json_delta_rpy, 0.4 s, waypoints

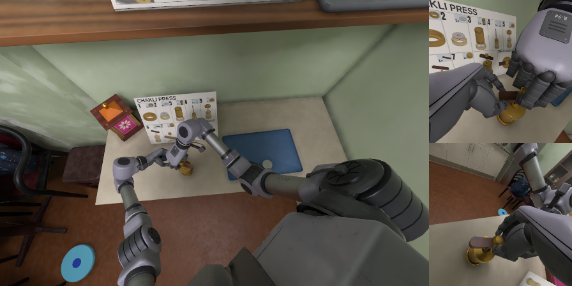R 444 -46 174, 0 -1 -100, -3 100 -1, 20, tips 14 29 124, 22 65 125, 5 64 125, -11 40 61, -27 38 55. L 487 -19 149, -62 -36 -70, -61 78 14, 6, tips 15 -32 123, 22 -62 125, 5 -45 63, -12 -43 56, -28 -40 51. Base. Camera 201 -38 913, 26 -25 -93, -68 -73 0

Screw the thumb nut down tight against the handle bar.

{"right": {"position": {"x": -1.0, "y": 0.9, "z": -0.1}, "rotation": {"roll": 0.2, "pitch": 0.0, "yaw": -43.6}, "grip": 0.05, "thumb": {"thumb_x": 0.8, "thumb_y": 3.1, "thumb_z": 0.0}, "index": {"index_x": 0.0, "index_y": -2.3, "index_z": 0.1}, "middle": {"middle_x": 0.0, "middle_y": -2.0, "middle_z": -0.8}, "ring": {"ring_x": 0.1, "ring_y": 0.0, "ring_z": -0.2}, "little": {"little_x": 0.0, "little_y": 0.0, "little_z": -0.4}}, "left": {"position": {"x": 0.0, "y": 0.5, "z": 0.8}, "rotation": {"roll": 0.0, "pitch": 0.0, "yaw": 0.1}, "grip": 0.00, "thumb": {"thumb_x": 8.0, "thumb_y": -33.0, "thumb_z": -15.0}, "index": {"index_x": -2.0, "index_y": 33.0, "index_z": -17.0}, "middle": {"middle_x": 0.0, "middle_y": 0.2, "middle_z": 0.4}, "ring": {"ring_x": 0.2, "ring_y": -0.1, "ring_z": 0.0}, "little": {"little_x": 0.4, "little_y": 0.7, "little_z": 0.6}}, "base": {"forward": 0.1, "left": 0.0, "turn_left": 0.0}}
